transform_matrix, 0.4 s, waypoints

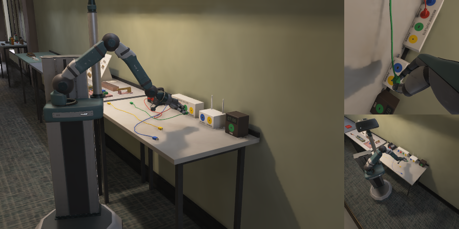R 32 676 102, 53 70 -48, -83 53 -16, 6, tips 16 32 124, 15 61 126, 7 45 63. Base. Camera 1968 260 683, -94 17 -29, 17 98 0
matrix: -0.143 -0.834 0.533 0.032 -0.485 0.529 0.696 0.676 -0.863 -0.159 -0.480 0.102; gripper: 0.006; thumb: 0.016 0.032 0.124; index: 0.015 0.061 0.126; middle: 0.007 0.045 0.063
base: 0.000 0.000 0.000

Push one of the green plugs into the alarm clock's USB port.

matrix: -0.143 -0.835 0.532 0.032 -0.484 0.528 0.698 0.676 -0.863 -0.158 -0.480 0.102; gripper: 0.000; thumb: 0.017 0.041 0.122; index: 0.017 0.052 0.124
base: 0.015 0.000 0.002
